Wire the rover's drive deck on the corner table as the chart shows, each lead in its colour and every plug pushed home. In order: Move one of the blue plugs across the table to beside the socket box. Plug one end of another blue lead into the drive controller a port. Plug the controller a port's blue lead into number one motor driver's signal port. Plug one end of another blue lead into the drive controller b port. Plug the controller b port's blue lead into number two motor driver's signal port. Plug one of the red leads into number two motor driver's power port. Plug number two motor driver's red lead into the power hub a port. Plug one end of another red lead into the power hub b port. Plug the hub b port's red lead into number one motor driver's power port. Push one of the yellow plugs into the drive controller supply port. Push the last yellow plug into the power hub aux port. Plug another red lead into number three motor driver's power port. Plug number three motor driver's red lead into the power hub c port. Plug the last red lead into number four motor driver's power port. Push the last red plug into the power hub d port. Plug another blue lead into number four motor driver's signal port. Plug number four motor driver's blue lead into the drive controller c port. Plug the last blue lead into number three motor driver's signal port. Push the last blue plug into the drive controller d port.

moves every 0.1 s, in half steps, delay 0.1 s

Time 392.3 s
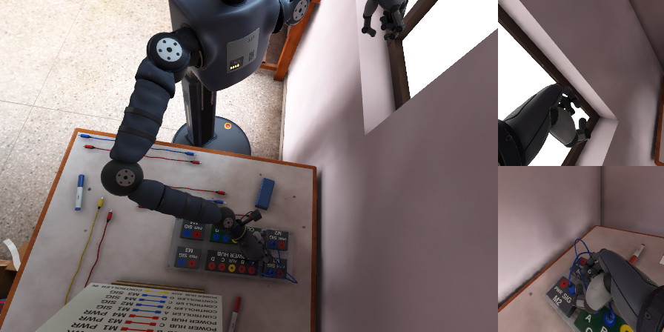C567 R552730267568571517525500403013t517528606i517567607m507544574r490540567l478540559e444658301 L603615386531587461446550568012t517472606i517434608m506457574r490460566l479461560e604598497

R501452512482456509500e511420488
R502448514480452510500
R498446513478452509500
R496444516477454507500
R495450520476454505500
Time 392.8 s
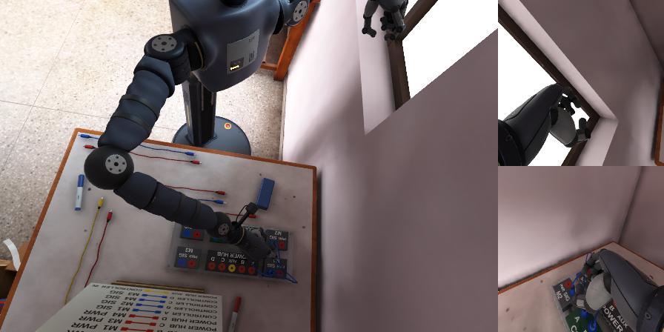C567 R551716270553580528561487422012t517528607i517566607m507544574r490540566l478540559e448638300 L604615386531587461446550568012t517472606i517434608m506457574r490460566l479461560e604599497

R497454524477454500500
R496462528477454498500
R496470535477454498500e488494503
R494480543478456496500e476510505
R491488548479456494500e474524503
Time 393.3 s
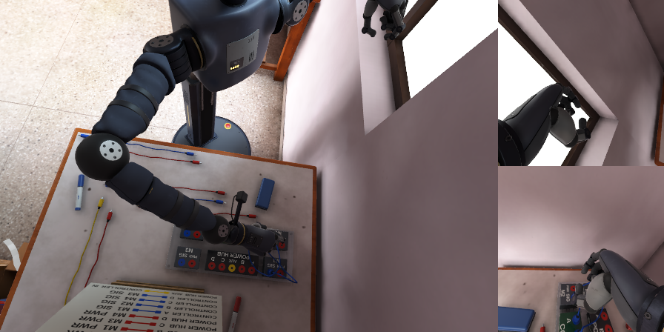C567 R550707277541586529585474455012t517528607i517566607m507544574r490540566l478540559e447632301 L604615386531587461446550568012t517472606i517434608m506457574r490460566l479461560e604598497

R491494555479456492500e472532504
R490496559479458492500e472532504
R487498568479458494500e478522504
R485498571477458494500
R482502574476460495500
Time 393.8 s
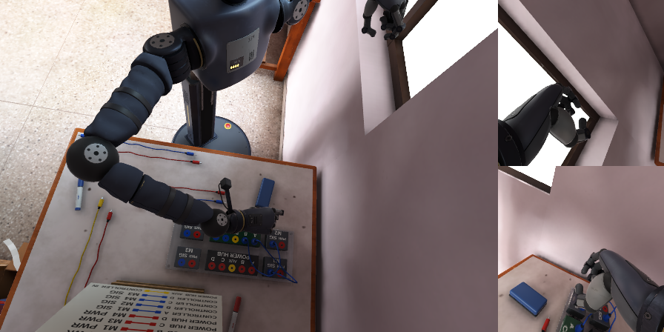C567 R546705294535590525593463502012t517528607i517566607m507544574r490540566l478540559e439638303 L603615386531587461446550568012t517472606i517434608m506457574r490460566l479461560e604598497

R477506571476462495500
R473516566477462492500
R471528558478462490500
R471542550478462490500
R472554541478462488500
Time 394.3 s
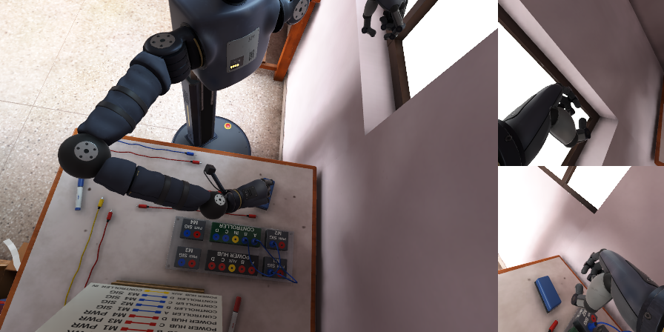C567 R539710311534592517582462542012t517528607i517566607m507544574r490540566l478540559e434642304 L603615386531587461446550568012t517472606i517434608m506457574r490460566l479461560e604598497

R475562534479462485500
R477568534480462483500
R475564536482462482500
R468558541482462480500
R461548545479466479500
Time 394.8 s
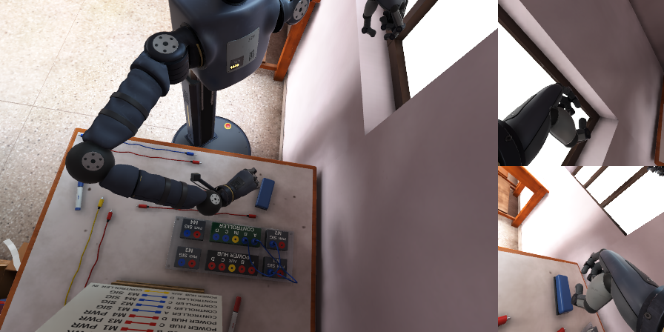C567 R534724320542590513559462571012t517528607i517566607m507544574r490540566l478540559e434650304 L604615386531587461446550568012t517472606i517434608m506457574r490460566l479461560e604598497

R455542546475470480500
R452542535469474480500
R449546517467478478500
R451554496465480479500
R456560477463482480500
